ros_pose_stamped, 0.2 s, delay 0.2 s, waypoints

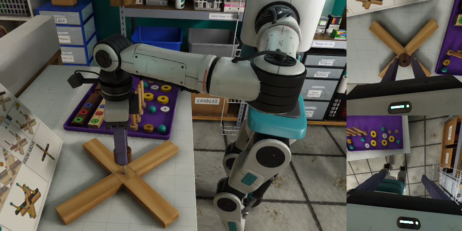R 278 -128 347, 0 0 -100, 0 -100 0, 128. L 359 536 98, 1 0 -100, 40 -92 0, 43. Base. Camera 102 991 568, 22 -79 -57, -95 -29 3
right_pose: {position: {x: 0.2775, y: -0.1280, z: 0.3470}, orientation: {x: -1.000, y: 0.000, z: 0.000, w: 0.001}}
right_gripper: {position: 0.1280}
left_pose: {position: {x: 0.3585, y: 0.5361, z: 0.0979}, orientation: {x: -0.979, y: -0.203, z: -0.003, w: 0.000}}
left_gripper: {position: 0.0428}
base: {forward: 0.0000, left: 0.0000, turn_left: 0.000}

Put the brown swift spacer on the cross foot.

right_pose: {position: {x: 0.2775, y: -0.1279, z: 0.3471}, orientation: {x: -1.000, y: 0.000, z: 0.000, w: 0.001}}
left_pose: {position: {x: 0.3585, y: 0.5361, z: 0.0669}, orientation: {x: -0.979, y: -0.203, z: 0.000, w: -0.001}}
left_gripper: {position: 0.0329}
base: {forward: -0.0005, left: 0.0000, turn_left: 0.000}
